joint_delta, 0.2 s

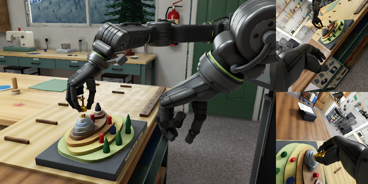R joints 89 3 -90 55 65 -61 44, 674 55 146, 0 0 -100, 97 25 0, 13, tips 14 25 105, 21 49 106, 5 50 106, -8 34 51, -18 34 46. L joints 95 76 -89 101 105 -60 -22, 510 330 183, 0 0 -100, -72 70 0, 15, tips 13 -25 105, 20 -54 105, 6 -53 106, -8 -34 56, -18 -33 50. Torso joints 667. Base. Camera 663 649 366, -22 -93 -30, -97 23 1

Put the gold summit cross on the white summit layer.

R491499503489501508502487t501506499i499497499m500498499l500500500 L500500500500500500500499t500500500i500501500m500500500r500500500l500500500 B500500500
